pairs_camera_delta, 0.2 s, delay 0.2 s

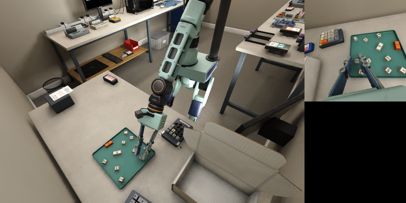R -44 209 638, -29 94 14, -85 -33 42, 24. Base. Camera 642, -7 -71 -70

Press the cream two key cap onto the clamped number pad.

position x=-1 y=+2 z=-3 rotation rx=+1.8 ry=+12.4 rz=+12.5 | base forward=+0 left=+0 turn_left=+0.0
